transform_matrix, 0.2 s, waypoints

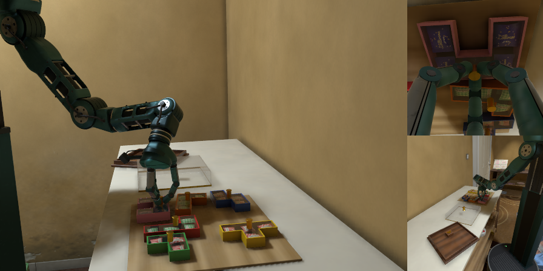R 126 -483 848, 0 -1 -100, 99 14 0, 8, tips 0 -13 152, 10 6 152, -10 6 152. Base. Camera -682 -1173 1214, 82 55 -18, 55 -83 -3
matrix: -0.145 0.989 0.000 0.126 0.989 0.145 -0.007 -0.483 -0.007 -0.001 -1.000 0.848; gripper: 0.008; thumb: 0.000 -0.013 0.152; index: 0.010 0.006 0.152; middle: -0.010 0.006 0.152
base: 0.000 0.000 0.000

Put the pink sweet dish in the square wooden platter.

matrix: -0.139 0.990 -0.001 0.126 0.990 0.139 0.003 -0.483 0.003 0.000 -1.000 0.876; gripper: 0.000; thumb: 0.000 -0.004 0.148; index: -0.002 -0.002 0.145; middle: 0.000 0.000 0.146
base: 0.000 0.000 0.001
